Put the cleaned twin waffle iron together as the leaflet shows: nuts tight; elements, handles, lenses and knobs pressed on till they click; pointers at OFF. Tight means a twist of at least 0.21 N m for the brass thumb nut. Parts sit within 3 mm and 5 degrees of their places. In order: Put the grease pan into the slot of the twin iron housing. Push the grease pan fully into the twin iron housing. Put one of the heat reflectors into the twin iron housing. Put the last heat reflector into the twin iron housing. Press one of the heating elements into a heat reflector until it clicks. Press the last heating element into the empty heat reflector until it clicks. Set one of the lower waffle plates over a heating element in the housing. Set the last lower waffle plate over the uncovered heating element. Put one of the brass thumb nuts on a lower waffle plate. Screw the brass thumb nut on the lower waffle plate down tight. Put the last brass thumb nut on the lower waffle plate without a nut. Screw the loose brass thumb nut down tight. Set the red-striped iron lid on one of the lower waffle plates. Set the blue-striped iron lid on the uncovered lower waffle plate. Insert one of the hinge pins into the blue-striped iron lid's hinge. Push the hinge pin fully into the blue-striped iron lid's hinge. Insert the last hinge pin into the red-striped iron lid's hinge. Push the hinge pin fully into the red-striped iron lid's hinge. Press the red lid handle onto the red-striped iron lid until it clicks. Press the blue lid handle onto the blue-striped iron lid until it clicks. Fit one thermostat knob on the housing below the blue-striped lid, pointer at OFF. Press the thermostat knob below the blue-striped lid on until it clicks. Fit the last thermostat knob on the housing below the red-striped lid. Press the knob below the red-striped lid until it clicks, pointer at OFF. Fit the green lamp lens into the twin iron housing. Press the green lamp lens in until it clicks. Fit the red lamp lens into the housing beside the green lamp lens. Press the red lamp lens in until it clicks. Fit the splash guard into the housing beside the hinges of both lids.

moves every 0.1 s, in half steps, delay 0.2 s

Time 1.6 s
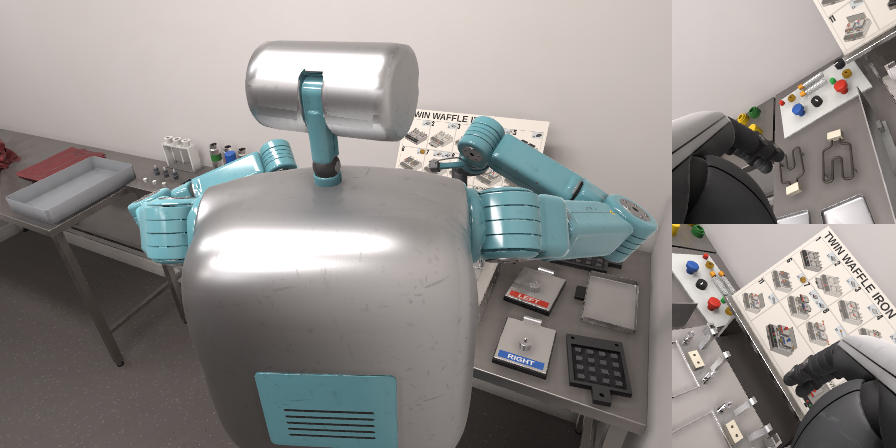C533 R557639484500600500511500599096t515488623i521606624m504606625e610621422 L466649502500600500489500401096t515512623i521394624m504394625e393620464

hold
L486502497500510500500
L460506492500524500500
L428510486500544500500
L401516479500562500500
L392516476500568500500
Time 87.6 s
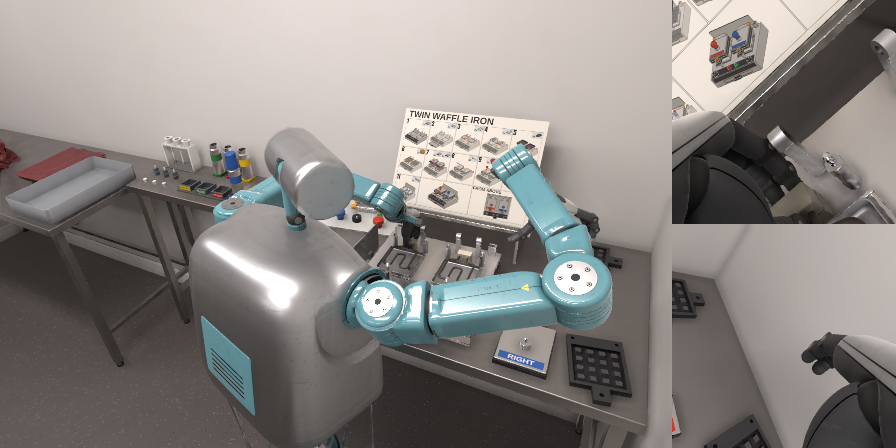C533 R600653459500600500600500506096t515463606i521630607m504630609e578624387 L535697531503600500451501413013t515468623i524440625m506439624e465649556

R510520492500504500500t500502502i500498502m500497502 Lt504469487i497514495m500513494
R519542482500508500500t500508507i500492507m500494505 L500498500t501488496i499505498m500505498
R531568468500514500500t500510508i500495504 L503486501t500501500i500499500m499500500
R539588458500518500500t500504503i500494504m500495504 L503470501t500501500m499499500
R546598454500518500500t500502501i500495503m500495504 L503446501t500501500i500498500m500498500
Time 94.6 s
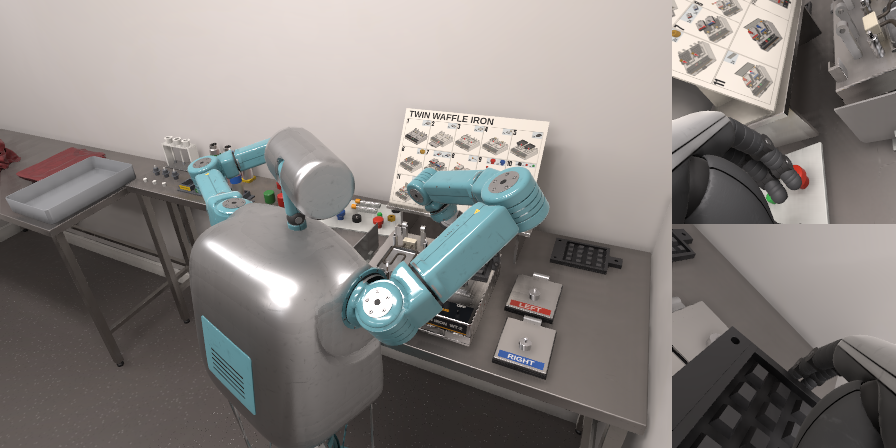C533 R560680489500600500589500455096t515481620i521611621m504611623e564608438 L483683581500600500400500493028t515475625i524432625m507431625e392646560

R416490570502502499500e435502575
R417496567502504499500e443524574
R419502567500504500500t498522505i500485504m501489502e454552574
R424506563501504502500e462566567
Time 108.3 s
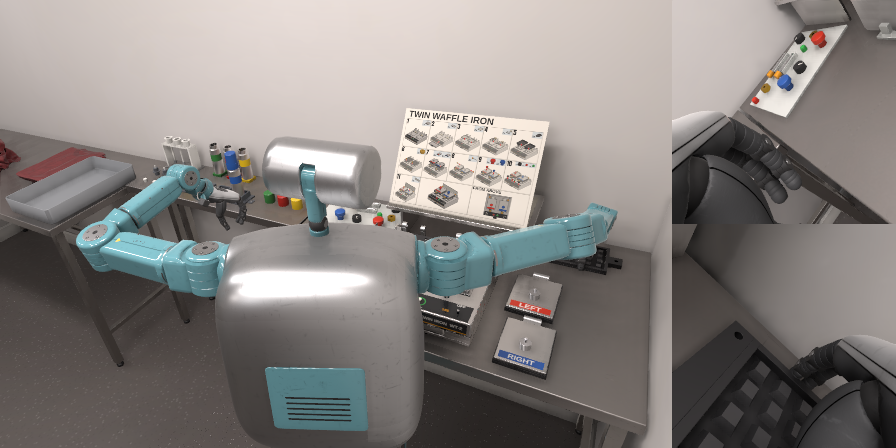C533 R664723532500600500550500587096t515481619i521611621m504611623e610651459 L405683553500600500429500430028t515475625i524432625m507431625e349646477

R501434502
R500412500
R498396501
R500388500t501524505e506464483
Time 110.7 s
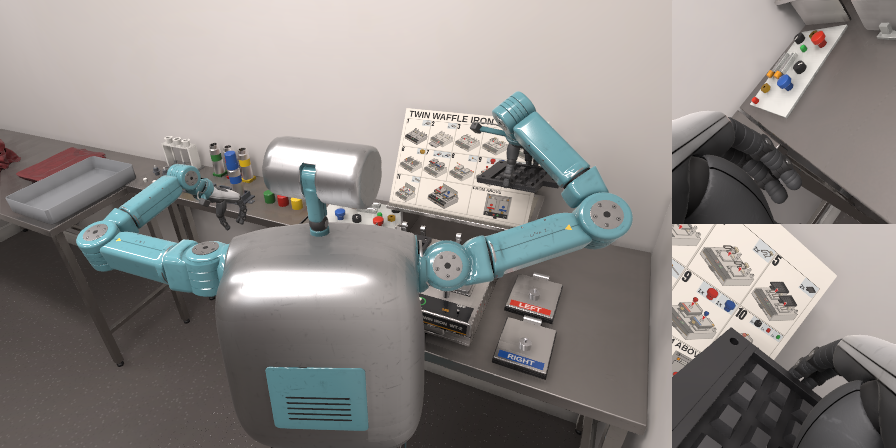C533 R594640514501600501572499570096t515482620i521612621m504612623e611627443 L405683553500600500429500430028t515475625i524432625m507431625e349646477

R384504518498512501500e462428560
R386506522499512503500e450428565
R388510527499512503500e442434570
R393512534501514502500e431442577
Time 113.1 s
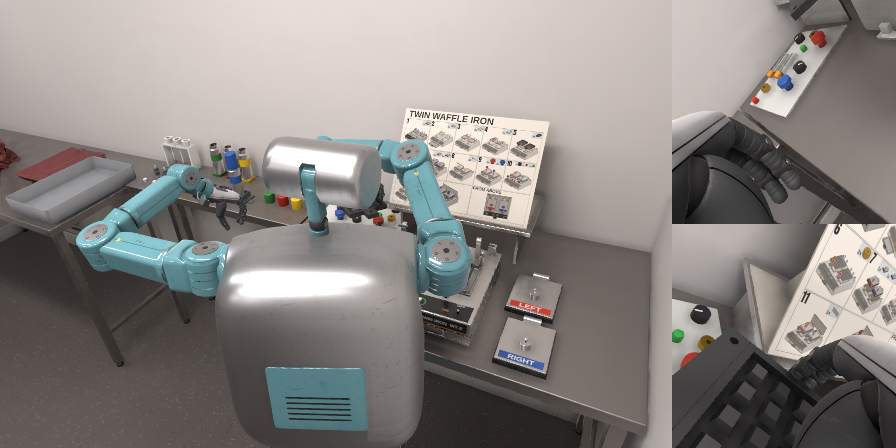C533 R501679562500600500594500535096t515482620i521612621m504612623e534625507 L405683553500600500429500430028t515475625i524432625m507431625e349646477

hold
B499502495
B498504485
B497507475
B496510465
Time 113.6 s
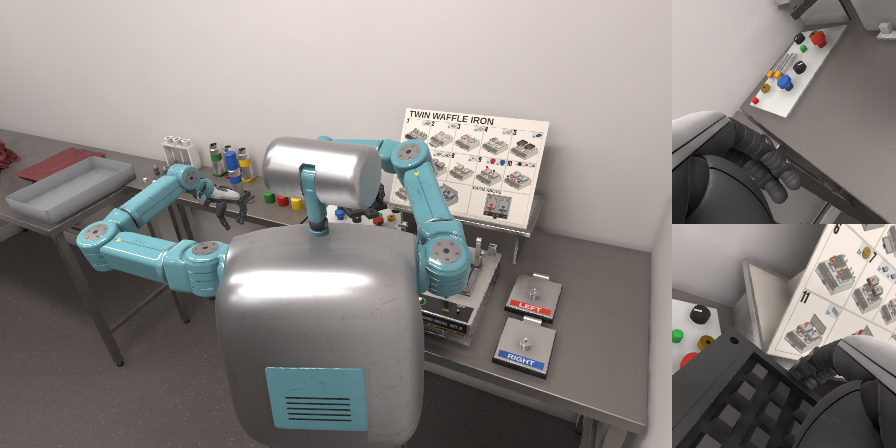C533 R502679562500600500594500534096t515482620i521612621m504612623e535625506 L406683553500600500428500431028t515475625i524432625m507431625e350646479

B494513456
B493515448
B493518441
B493520435
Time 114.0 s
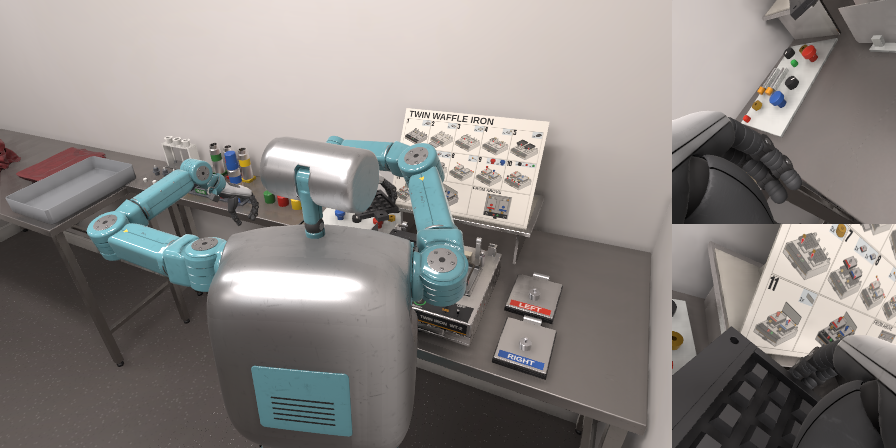C533 R514679556500600500597500523096t515482620i521612621m504612623e539625496 L417683559500600500420500440028t515475625i524432625m507431625e352646494

B492521430
B491521426
R499496498 B491522423
B491523423
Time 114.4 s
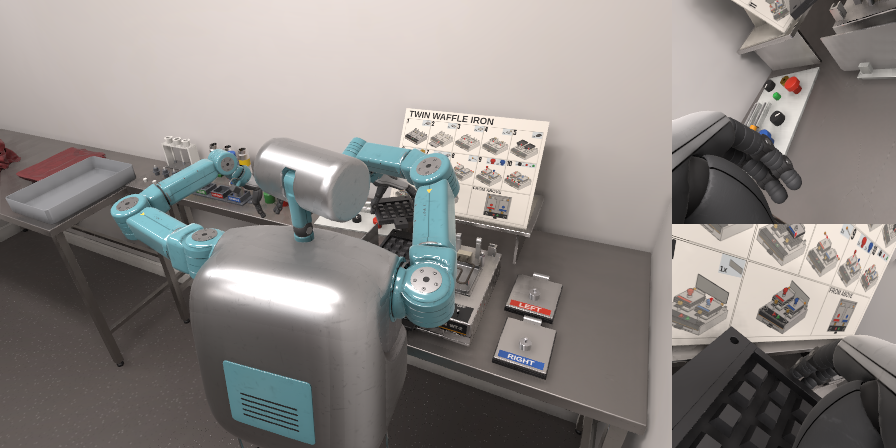C533 R531679544500600500600500502096t515482620i521612621m504612623e544625478 L437683567500600500409500458028t515475625i524432625m507431625e361646517

B491523424
B492522426
B492521429
B492519433
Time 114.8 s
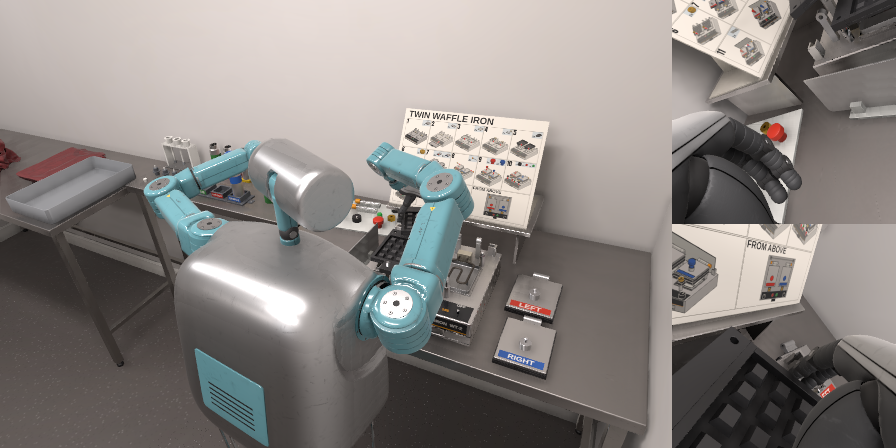C533 R547679525500600500598500478096t515482620i521612621m504612623e545624458 L462683570500600500402500481028t515475625i524432625m507431625e376646539

B493517439
B494516447
B494514455
B495511463
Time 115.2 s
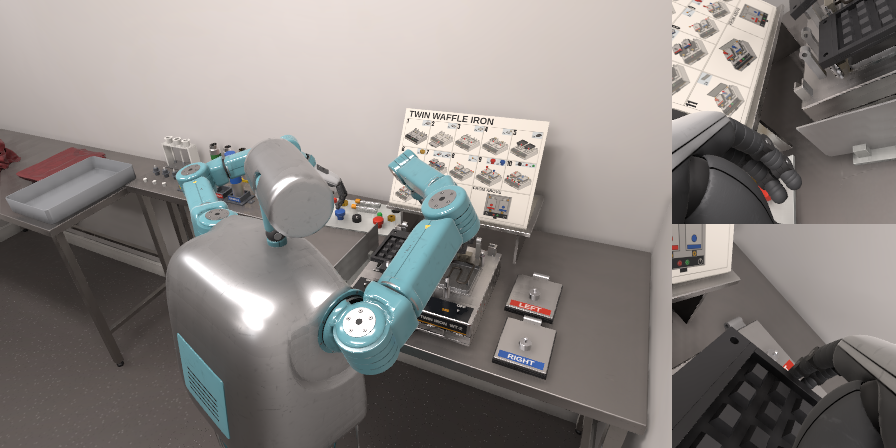C533 R558679506500600501591500459096t515482620i521612621m504612623e542624442 L483683567500600500400500501028t515475625i524432625m507431625e392646554

B497507473
B498504483
B499502493
hold
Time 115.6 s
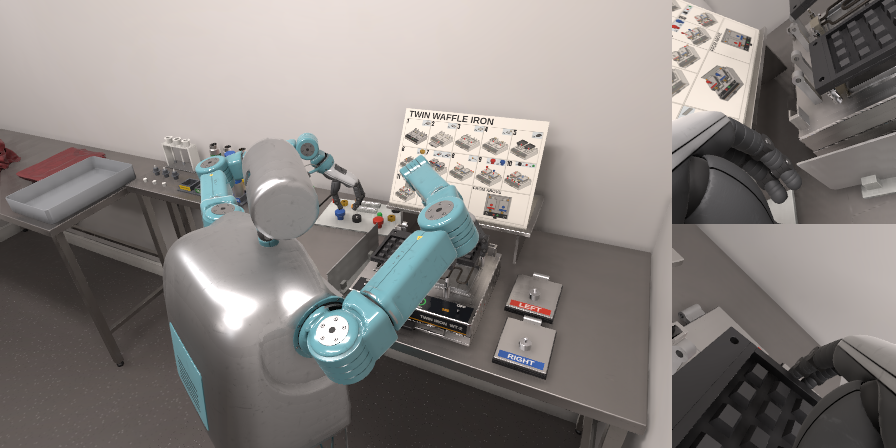C533 R562679496500600501586500450096t515482620i521612621m504612623e539624435 L493683565500600500401500511028t515475625i524432625m507431625e400646560

hold
hold
hold
R497510503e502516506
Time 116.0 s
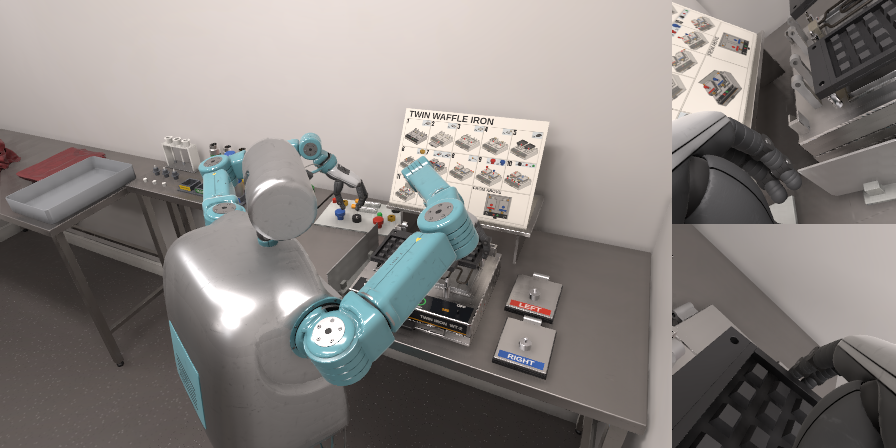C533 R562679495500600500586500449096t515482620i521612621m504612623e539625435 L494683564500600500401500512028t515475625i524432625m507431625e400646560

R496524506500498500500e506528504
R498526505e507530502
R499516503500498500500e505522502
R498506501e503512501
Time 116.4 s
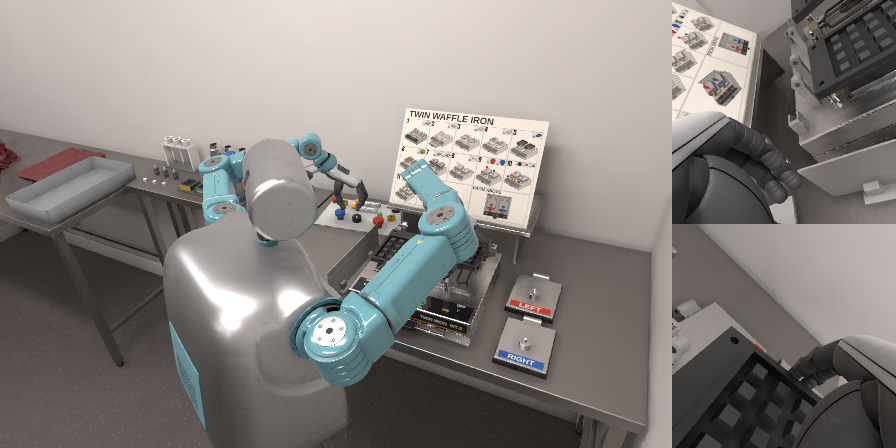C533 R561683496500600500587500450096t515482620i521612621m504612623e540629436 L494683564500600500401500512028t515475625i524432625m507431625e400646560

Re500500500
hold
hold
hold
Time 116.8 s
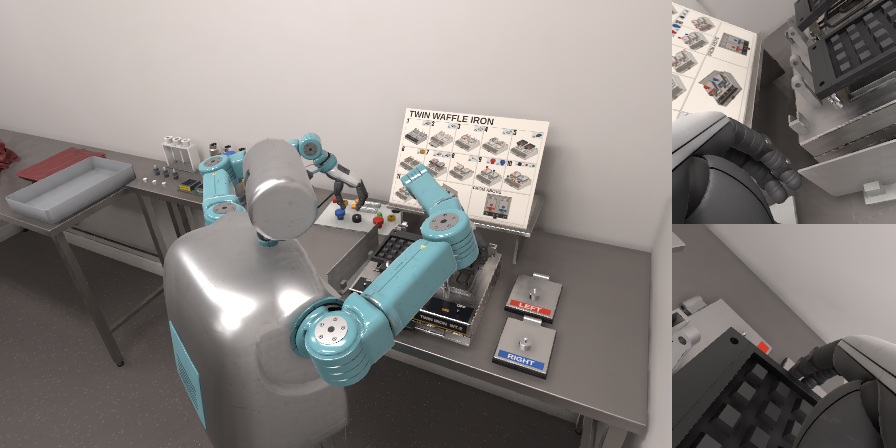C533 R561684496500600500587500450096t515482620i521612621m504612623e540631436 L494683564500600500401500512028t515475625i524432625m507431625e400646560

R498498501504500499500
R497498499509500494500
R499498498512500491500e516506485
R499498498510500494500
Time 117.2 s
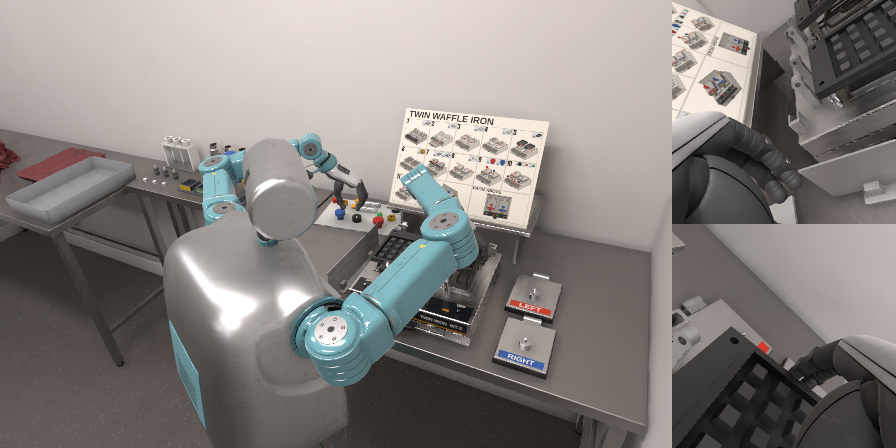C533 R561685496501600502587500450096t515482620i521612621m504612623e541630435 L494683564500600500401500512028t515475625i524432625m507431625e400646560

R497504499506500498500
R500506500
R500508500
R500508500
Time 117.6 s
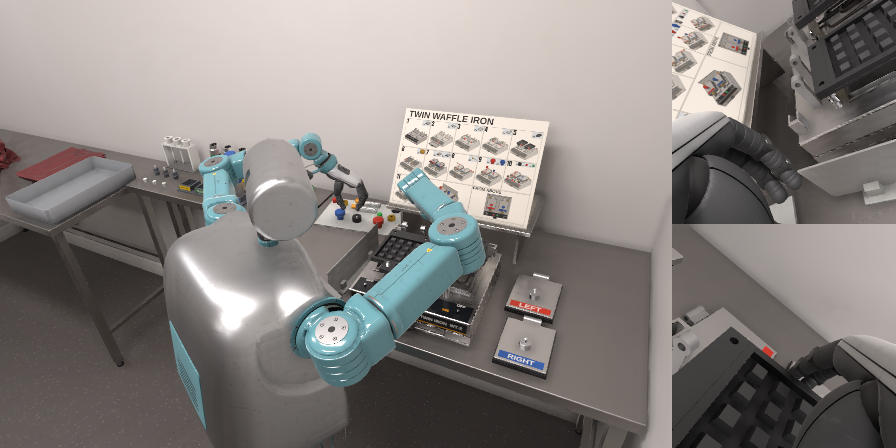C533 R561685496505600508587500450096t515482620i521612621m504612623e543632433 L494683564500600500401500512028t515475625i524432625m507431625e400646560

R499508498
R499508498
R500508500
R500508500
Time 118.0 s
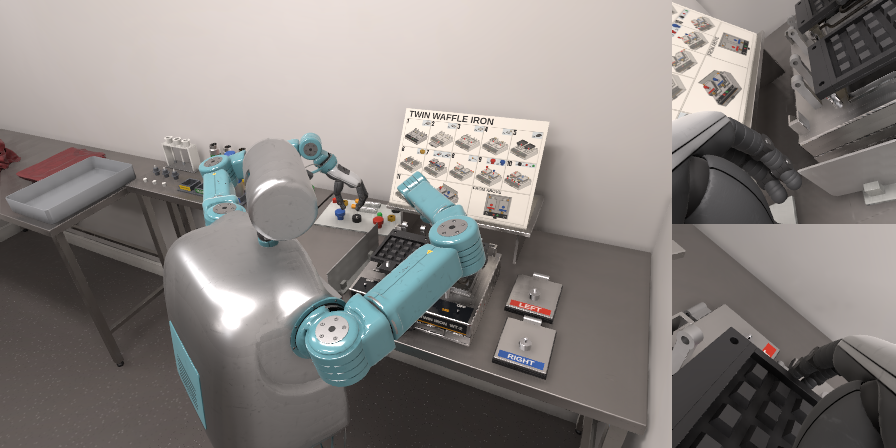C533 R561688496505600508587500450096t515482620i521612621m504612623e544633433 L494683564500600500401500512028t515475625i524432625m507431625e400646560

R500508500
R500508500
R500508500
R497508499
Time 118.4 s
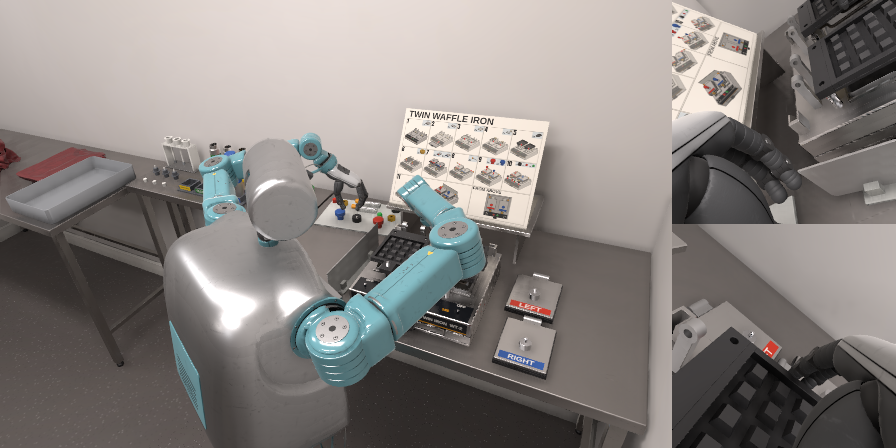C533 R561690496505600508587500450096t515482620i521612621m504612623e544635433 L494683564500600500401500512028t515475625i524432625m507431625e400646560

R499508498
R500508500
hold
hold
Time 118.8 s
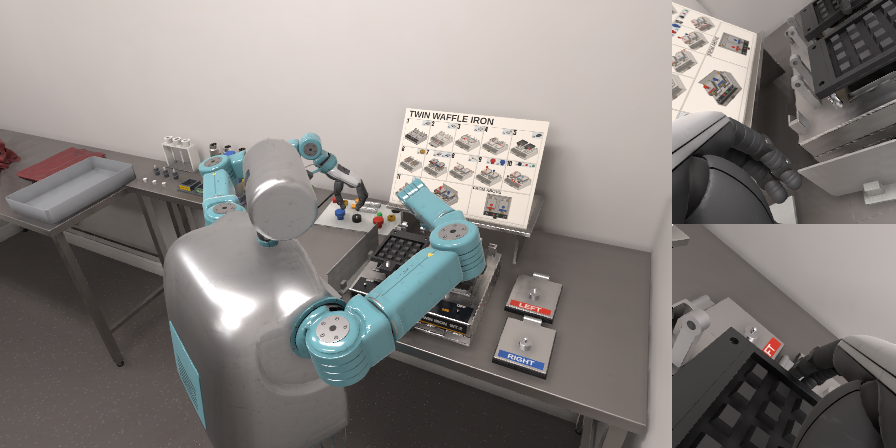C533 R561692496505600508587500450096t515482620i521612621m504612623e544636433 L494683564500600500401500512028t515475625i524432625m507431625e400646560

hold
R500502500t500512504i499492503m500495501 L511508513498486501500t500504499i500496500m500496500
R500500500t500501500i500500501m500500501 L524518529496470500500
R500500500500500500500t500499499i500501499m500501499 L537530545494452500500t500503500
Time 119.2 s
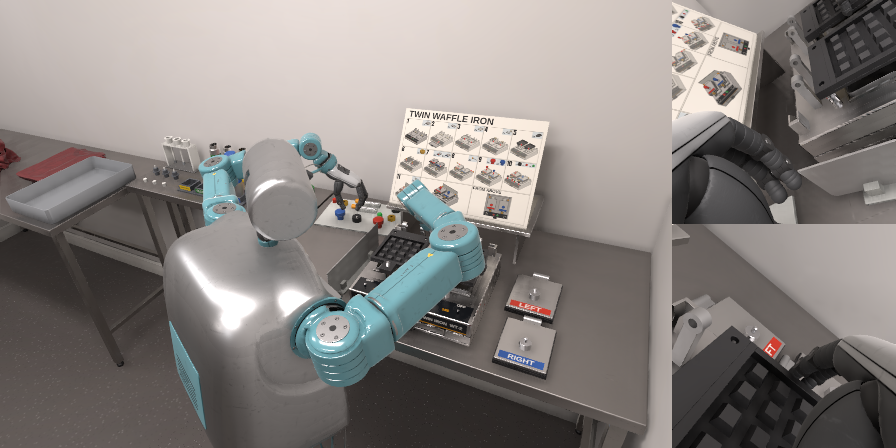C533 R561693496505600508587499450096t515482620i521612621m504612623e544636434 L494683565500600500401500510029t515475625i524431625m507431625e401646560

R500496500t500499499i500501499m500502499 L548538556493438498500
R500482500t500498498i500501498m500502498 L553542563493432498500
R502466495500498500500t499497499i500503498m500503498 L554542565494430496500
R508458477500484500500t499496498i500503498m500504497e521466461 L554544565494428496500
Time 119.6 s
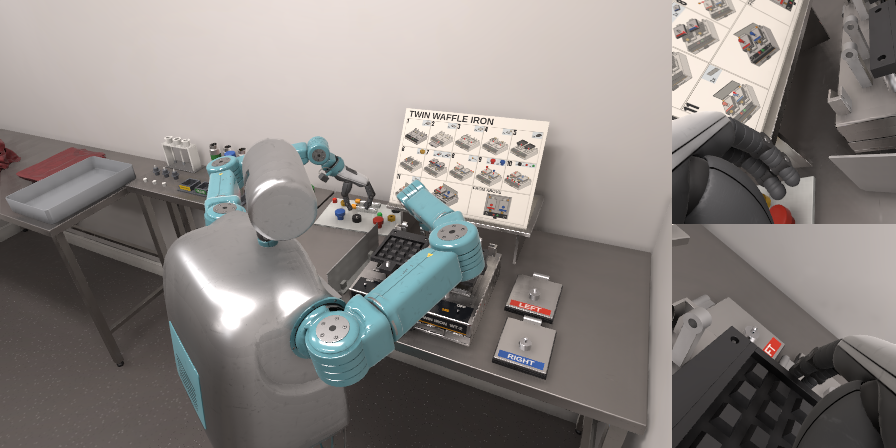C533 R561692496505600507587499450096t516480619i521614620m504614622e544635434 L503690575501600494404500473036t515479624i524428625m507428625e409648562

R516458455498468501500t500497499e540460428 L556544564495426493500
R529472426497450503500m500501498e558466386 L556542564497426493500
R537490404497434503500e563478355 L555542562497430493500
R539504392496428501500 L551538557498436494500
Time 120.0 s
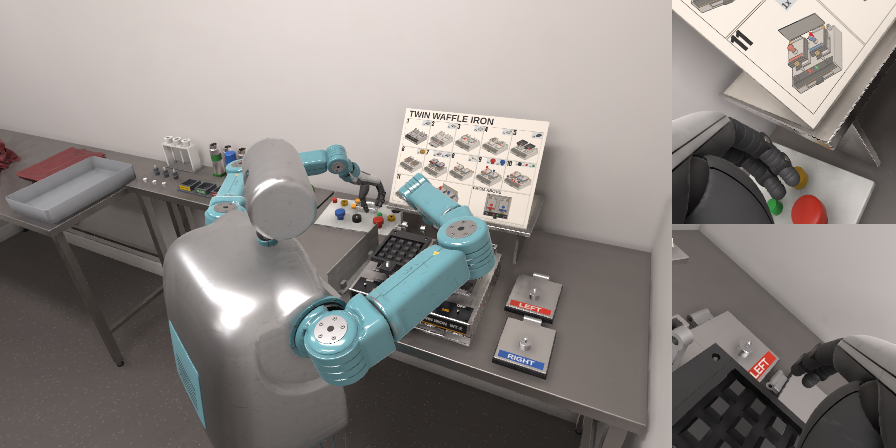C533 R563684490504600508594499466096t515476617i521617618m504618619e551628419 L515699588508599491431499427036t515479625i524428625m507428625e424652562

R536512391496426500500 L541532548500446494500
R537518393496426500500 L526522533500462496500
R537522393496426500500 L514512518501478497500e531500492
R538528390496424500500 L507504508
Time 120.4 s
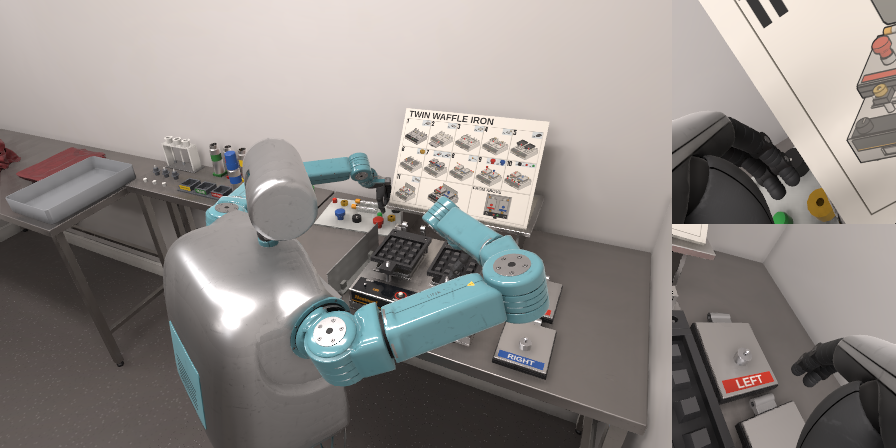C533 R571685467500600506598499519096t515476617i521617618m504617618e559630382 L525707600515599494468499405036t515479625i524428625m507428625e439656560

R538530390496426500500
R536530395496430500500 L500500500500498500500
R534528402497432497500
R532528412497436497500
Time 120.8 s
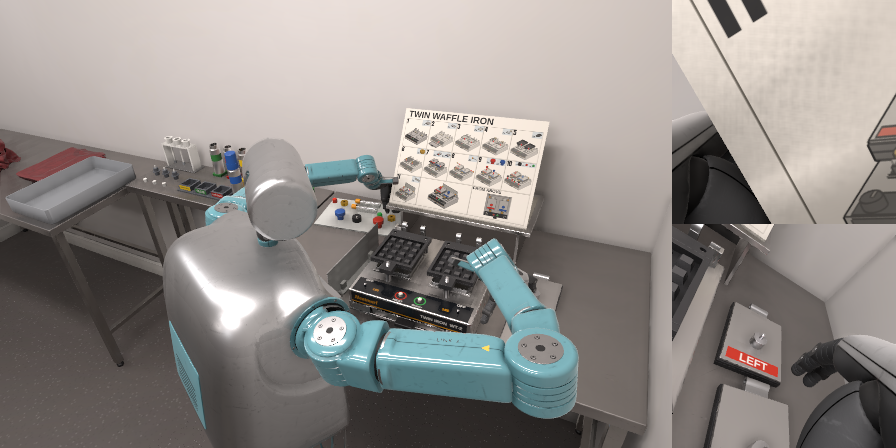C533 R579691443498600502574500568096t515476617i521617618m504617618e552638350 L526708601517599496474500403036t515479625i524428625m507428625e441656559

R530526419497444497500 L500500500
R523518439499458496500
R514512464499472498500
R505506485499486498500
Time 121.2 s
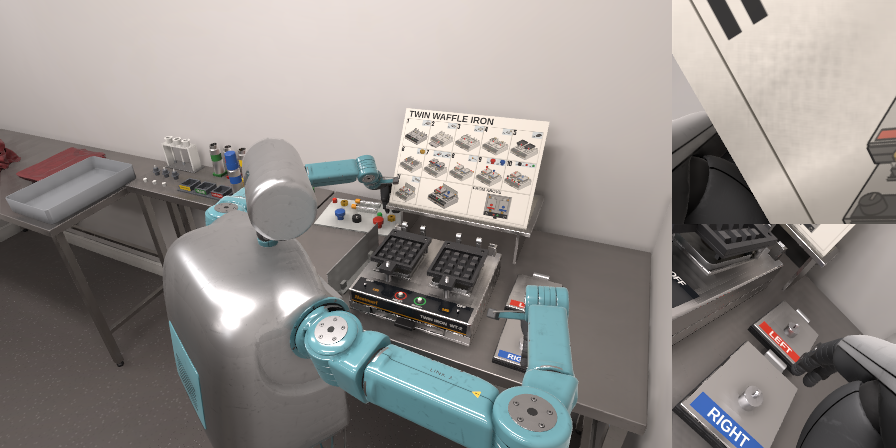C533 R586696425499600500538500592096t515476617i521617618m504617618e544643338 L526708601517599496475500403036t515479625i524428625m507428625e441656559

R500502496
hold
hold
L504516500500502500500
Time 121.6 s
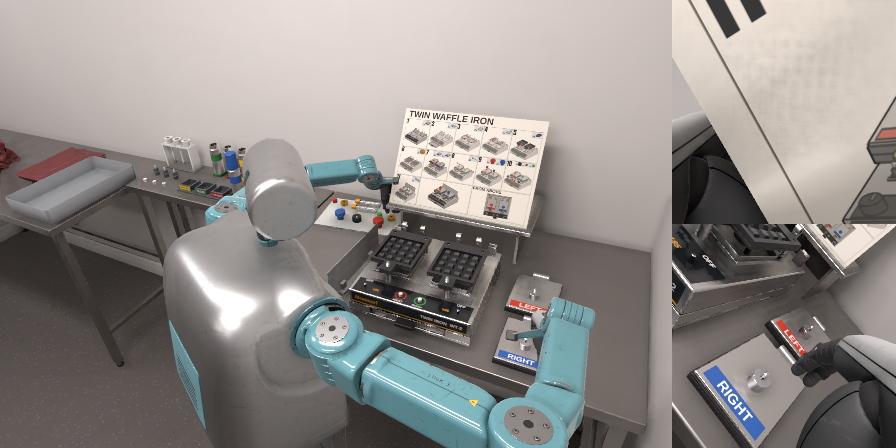C533 R587697422501600500530500596096t515476617i521617618m504617618e543643338 L526708601517599496475500403036t515479625i524428625m507428625e441656559

L506532500
L508540499
L508536499
L506534498
